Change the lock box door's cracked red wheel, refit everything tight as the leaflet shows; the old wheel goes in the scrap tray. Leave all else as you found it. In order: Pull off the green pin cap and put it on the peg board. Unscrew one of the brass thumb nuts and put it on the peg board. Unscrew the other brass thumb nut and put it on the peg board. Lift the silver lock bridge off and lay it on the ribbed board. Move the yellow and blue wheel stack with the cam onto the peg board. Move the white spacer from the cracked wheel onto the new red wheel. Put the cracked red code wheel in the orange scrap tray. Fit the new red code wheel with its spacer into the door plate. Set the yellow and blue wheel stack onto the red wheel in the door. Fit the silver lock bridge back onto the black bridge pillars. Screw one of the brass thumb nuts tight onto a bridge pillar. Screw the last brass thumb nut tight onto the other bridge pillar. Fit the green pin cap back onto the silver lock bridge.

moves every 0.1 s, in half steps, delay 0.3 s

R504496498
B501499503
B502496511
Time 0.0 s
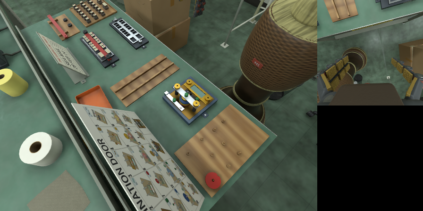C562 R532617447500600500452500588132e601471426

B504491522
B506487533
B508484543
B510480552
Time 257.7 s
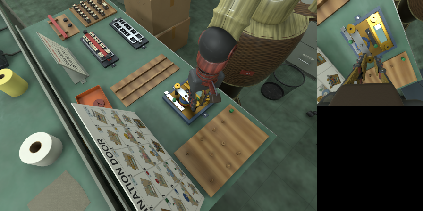C562 R530634325499600500598501521023e571480372

hold
R502492504
R503478501
R505462502500498500500
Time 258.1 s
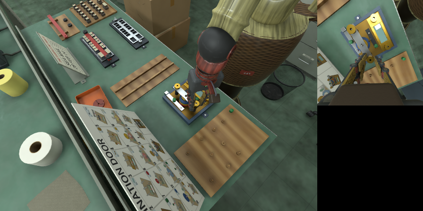C562 R530634325499600500598500520033e571480372

R519458501499486498497
R533464502499472498497
R544478501500464500500
R550492500500464500500
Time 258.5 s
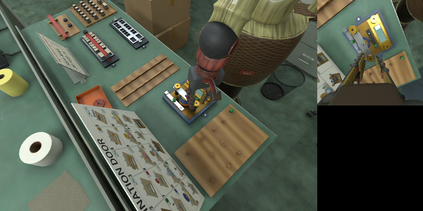C562 R531629325500600500597500522034e574476375

R552502499500466500500
R553506501502466499500
R553506501502464499500
R551506502500464500500
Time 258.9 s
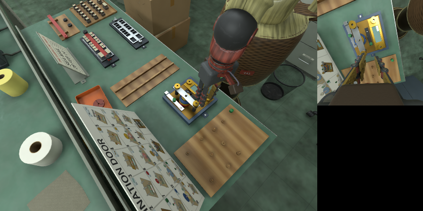C562 R539625325500600500590501544031e579473376

R551510502499466498500
R551512502499466498500
R548514501499466498500
R547516502500466500500
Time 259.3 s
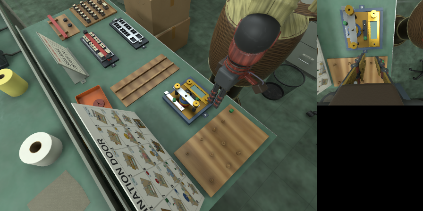C562 R551628325499600501573500568031e585473376

R544520501500464500500
R544524501499464498500
R538532502499466498500
R530536502499468498500
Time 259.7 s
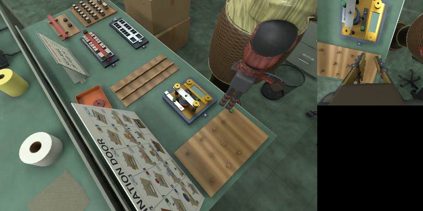C562 R562632325499600501552500585031e589474373

R519536501499474498500
R510532501500482500500
R504520503500490500500
R501508502
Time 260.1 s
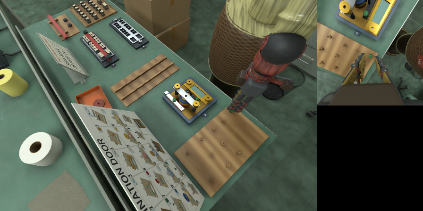C562 R569638325499600501532500595031e589476370

hold
hold
hold
hold
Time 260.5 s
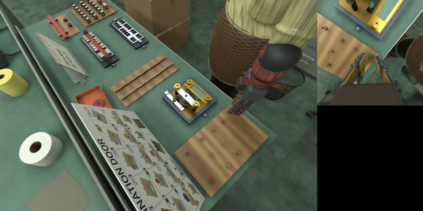C562 R570644325500600501523499597031e589480366

R499498503
hold
R499498503
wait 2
R496506502
R496516502
R498522501
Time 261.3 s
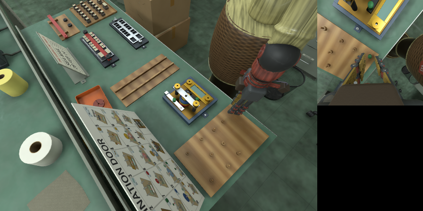C562 R570644325500600501523499597031e589480366

R498522501
R498514501
R499504503498500501469
hold
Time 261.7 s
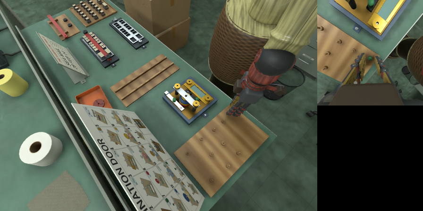C562 R570648325500600501523499597031e587482363

R502498504
hold
hold
R498498501
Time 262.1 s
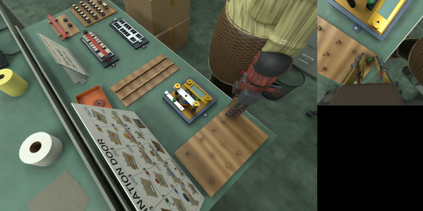C562 R570649325499600500523500597031e587484362

hold
hold
hold
R499486503
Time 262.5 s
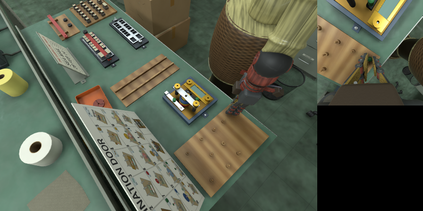C562 R570650325499600500523500597013e587484362

R501474502
R501462502
R499454503502498499500
R490444503502486499500
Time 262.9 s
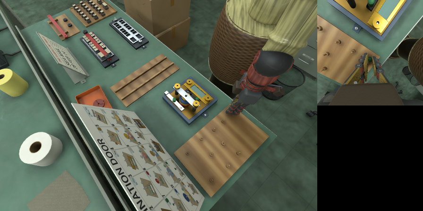C562 R570647325499600500523500597013e587482364

R481440506500474500500
R465444510500468500500
R451452515502468499500
R440462515502468499500
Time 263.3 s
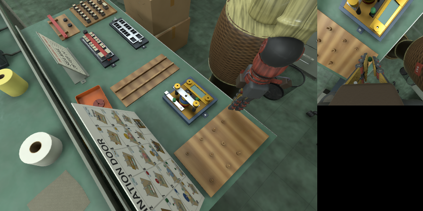C562 R568638325499600500516500599013e589477369

R435470515500466500500
R433476519500466500500
R433480519501466502500
R433484519501466502500
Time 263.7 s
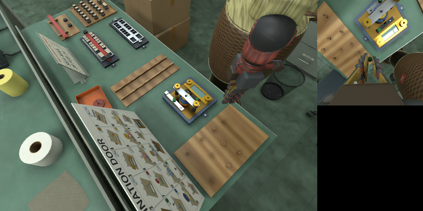C562 R556628328500600500488500599013e586472378

R433486519501466502500
R430490518501466502500
R430494518499466503500
R433500519500468500500
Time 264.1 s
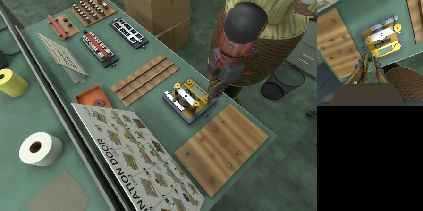C562 R542625331500600500466500594013e582471380

R437506518501468502500
R454516512499476503500
R474522507499486503500
R493516504
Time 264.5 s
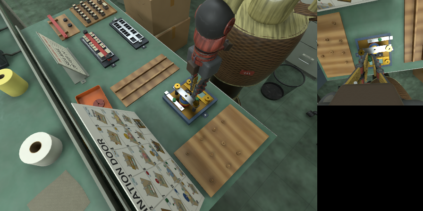C562 R525625335501600501441500581013e572474380

R501508502
hold
R504498503500500500500
hold
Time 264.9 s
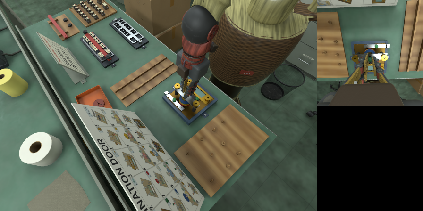C562 R521629336499600500436499577013e569477379

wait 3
R503496501
R504496500
hold
hold
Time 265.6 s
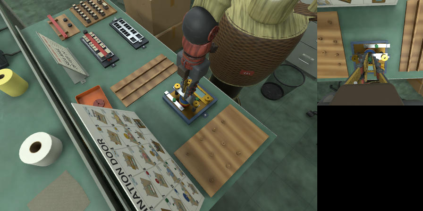C562 R521629336500600500436499577013e569477379

hold
R502498504
R502502504
R502506504
R503506501
R503504501
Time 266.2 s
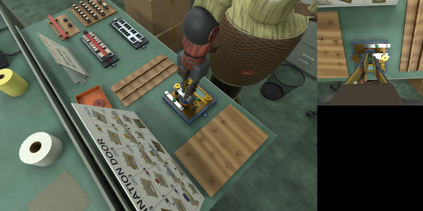C562 R522630336500600500436499577013e569477378

R503504501
R501506502
R501510502
R503512501
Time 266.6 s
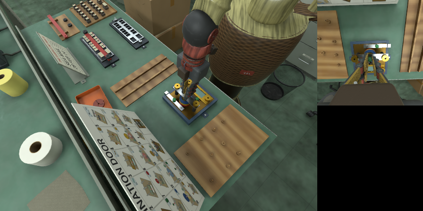C562 R522631336500600500436499577013e568478378

R503514501
R503520501
R503526501
hold
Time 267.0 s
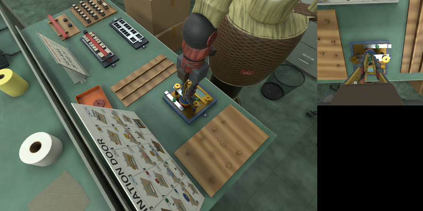C562 R522633336499600500436499577013e567479377

hold
hold
R501516502
R501508502
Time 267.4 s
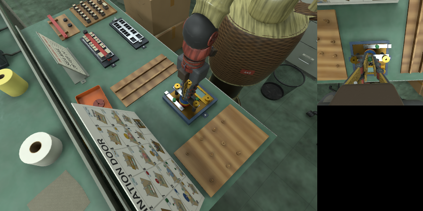C562 R522633336499600500436499577013e566479376

R503500501
R503492501
hold
hold
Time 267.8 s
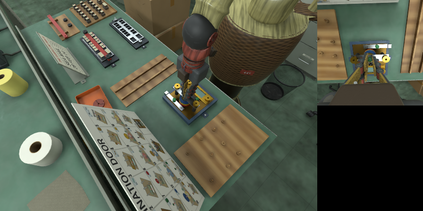C562 R522633336499600501436499577013e567479376

R503490501498500501517
hold
hold
hold
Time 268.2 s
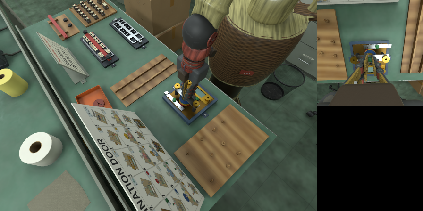C562 R522633336499600500436499577013e567479377

hold
hold
R502500504
hold
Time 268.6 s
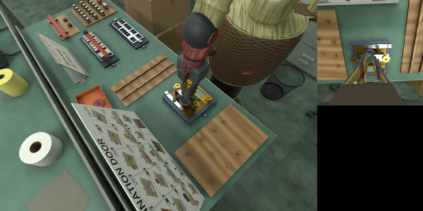C562 R522632336499600500436499577018e568478377

R502496504
R504480503
R505460502500500500540
R510440506500500500540
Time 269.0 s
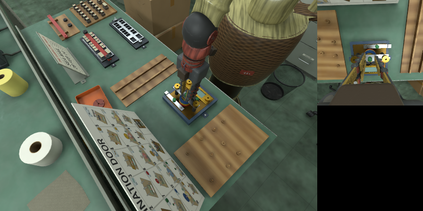C562 R522632336499600500436500577030e567478377

R515428510500500500540
R520426516500500500540
R525430521502500499540
R524446519502500499540
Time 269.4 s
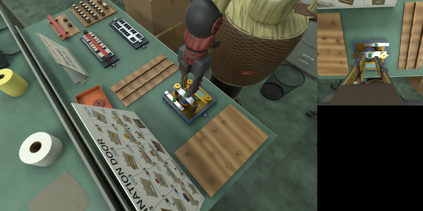C562 R523623337499600500436500577030e571474381

R518462513502500499535
R510480506
hold
R501498502
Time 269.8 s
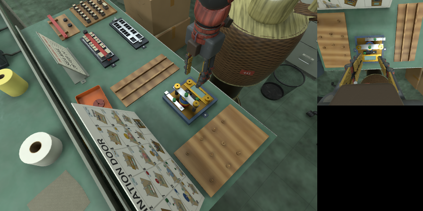C562 R528609341499600500436499577063e582466390

hold
hold
hold
hold
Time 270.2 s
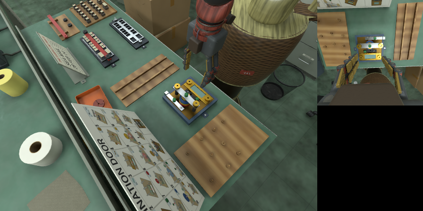C562 R528609340500600501436499577081e582465391

hold
hold
hold
hold
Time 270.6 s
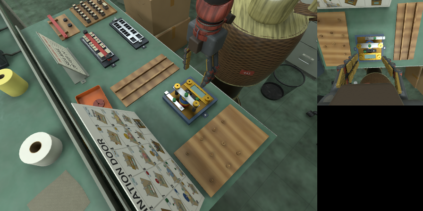C562 R528609341500600501436499577081e582465391

hold
hold
hold
hold
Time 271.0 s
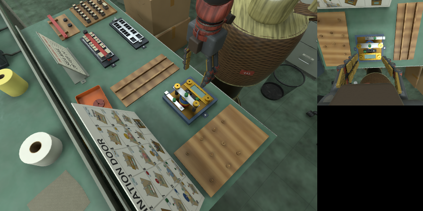C562 R528609341500600501436499577081e582465391

hold
hold
hold
hold
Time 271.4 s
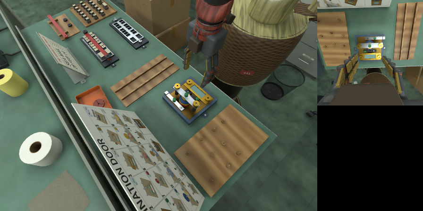C562 R528609341500600501436499577081e582465391

done
